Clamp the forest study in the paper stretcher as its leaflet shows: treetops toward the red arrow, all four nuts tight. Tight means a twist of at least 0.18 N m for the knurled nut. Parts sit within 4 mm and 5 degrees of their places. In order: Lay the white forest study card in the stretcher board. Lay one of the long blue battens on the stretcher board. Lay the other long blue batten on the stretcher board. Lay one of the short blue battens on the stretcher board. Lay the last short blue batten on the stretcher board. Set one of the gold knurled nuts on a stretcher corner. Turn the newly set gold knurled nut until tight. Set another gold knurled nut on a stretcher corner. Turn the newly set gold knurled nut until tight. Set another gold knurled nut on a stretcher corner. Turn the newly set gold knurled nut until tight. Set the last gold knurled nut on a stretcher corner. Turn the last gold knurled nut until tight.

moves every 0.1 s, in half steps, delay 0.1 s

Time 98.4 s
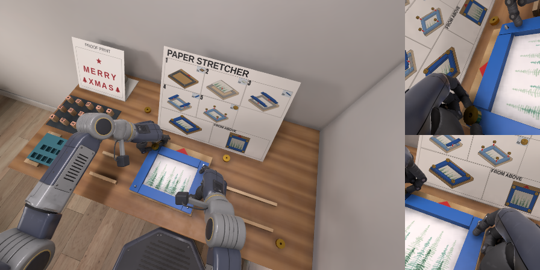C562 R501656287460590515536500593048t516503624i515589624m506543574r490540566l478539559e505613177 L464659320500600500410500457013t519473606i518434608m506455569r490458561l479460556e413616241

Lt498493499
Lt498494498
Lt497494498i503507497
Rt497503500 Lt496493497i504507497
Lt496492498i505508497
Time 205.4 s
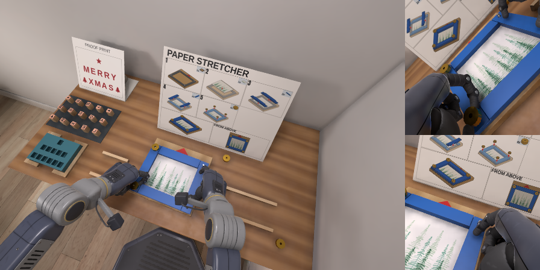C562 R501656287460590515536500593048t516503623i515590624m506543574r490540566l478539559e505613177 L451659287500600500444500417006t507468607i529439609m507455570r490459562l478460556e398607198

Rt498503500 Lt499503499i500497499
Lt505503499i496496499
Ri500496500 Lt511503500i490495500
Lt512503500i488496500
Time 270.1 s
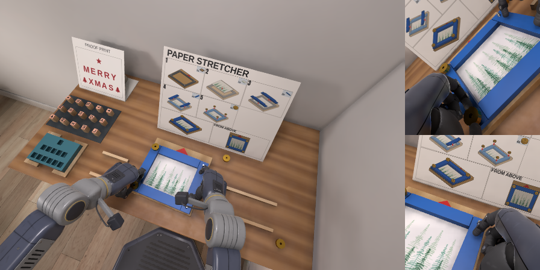C562 R501656287460590515536501593044t517507624i515589624m506543574r490540566l478539559e505613177 L451660287500600500444500417011t517471607i517435608m507455570r490459562l478460556e398607198

Lt496492498i505508497
Rt497500499 Lt495492498i505508497
Ri499498500 Lt495491497i503509497
Lt496491497i502509497
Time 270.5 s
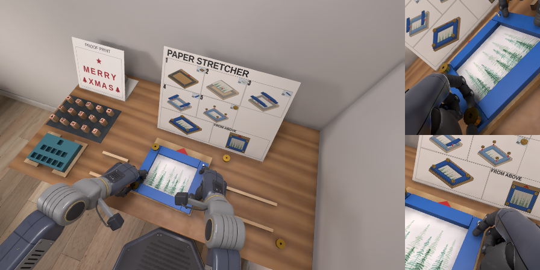C562 R501656287460590516536500593044t516507623i515589625m506543574r490540566l478539559e505613177 L451660287500600500444500417009t511470607i524437608m507455570r490459562l478460556e398607198

Lt498491498
Lt497498500i503502500
Ri499499499 Lt496501500i503498500
Lt496503500i503497500
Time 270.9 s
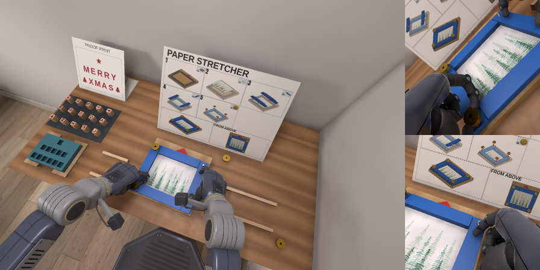C562 R501656287460590516536500593044t516507623i515589624m506543574r490540566l478539559e505613177 L451660287500600500444500417005t506468607i529439609m507455570r490459562l478460556e398607198

Rt497501501 Lt500503500i500496500
Lt507504500i495495500
Lt513504500i489495500
Lt514503500i488496500
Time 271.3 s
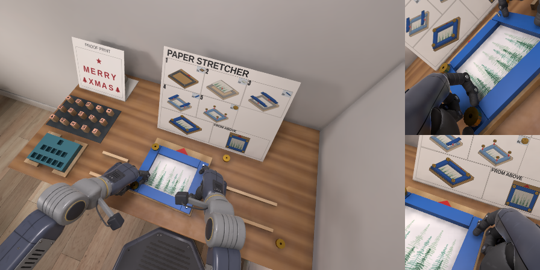C562 R501656287460590515536501593044t516507624i515589623m506543574r490540566l478539559e505613177 L451660287500600500444500417012t508472607i528434609m507455570r490459562l478460556e398607198

Ri500499501 Lt509501499i492500499
Rt497500500 Lt504497499i497505499
Lt501493498i500509498
Ri499499501 Lt500492498i501509498
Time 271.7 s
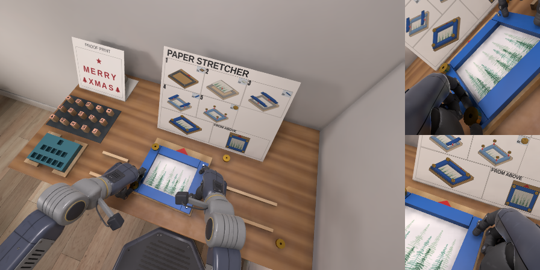C562 R501656287460590515536501593044t517508624i515589624m506543574r490540566l478539559e505613177 L451660287500600500444500417013t519473606i518434608m507455570r490459562l478460556e398607198

Rt497499500 Lt498493498
Li502507498
Lt497493498i503507497
Rt497499500i499500500 Lt496493498i504507497
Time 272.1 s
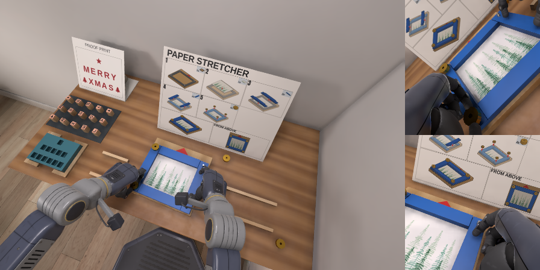C562 R501656287460590515536500593044t517507624i515589625m506543574r490540566l478539559e505613177 L451660287500600500444500417011t517471607i518436608m507455570r490459562l478460556e398607198

Rt497498500 Lt495492498i504508497
Ri499500499 Lt495491498i504508498
Lt495491498i503509498
Lt497490498i502509498
